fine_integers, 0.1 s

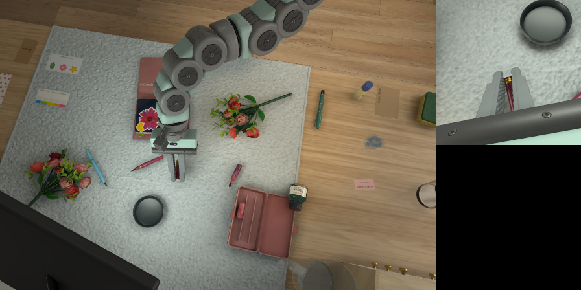R 559 -170 45, 58 9 -81, 17 -99 1, 12. Base. Camera 684 -30 891, -26 -6 -96, -19 98 -1
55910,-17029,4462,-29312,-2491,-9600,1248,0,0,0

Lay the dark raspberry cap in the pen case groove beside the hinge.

56942,-14233,7342,-29320,-2286,-10063,884,1,6,2
